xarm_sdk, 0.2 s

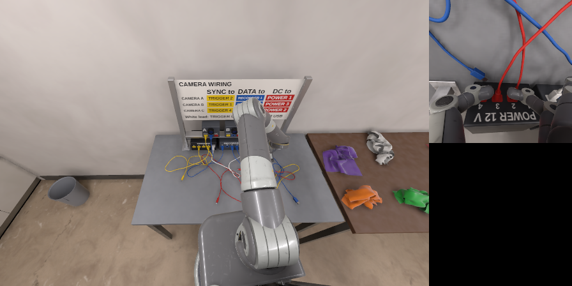R 641 -281 43, 45 6 -89, 3 100 8, 24, tips 0 -25 159, 30 125 157, 0 23 160, -30 124 157. Base. Camera 15 146 988, 61 -9 -79, -14 -99 0
arm.set_servo_cartesian([640.7, -280.6, 43.2, 174.7, 26.3, 175.8])
arm.set_gripper_position(135)
arm.move_thumb(0.0, -24.9, 158.6)
arm.move_index(30.3, 125.2, 156.6)
arm.move_middle(0.0, 22.7, 159.5)
arm.move_ring(-30.3, 124.4, 157.3)
base.move(0.0, 0.0, 0.0)

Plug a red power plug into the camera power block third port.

arm.set_servo_cartesian([626.0, -280.3, 48.1, 174.7, 26.2, 175.8])
arm.set_gripper_position(176)
arm.move_thumb(0.0, -26.7, 158.0)
arm.move_index(30.3, 125.0, 156.8)
arm.move_middle(0.0, 25.9, 159.8)
arm.move_ring(-30.3, 125.2, 157.3)
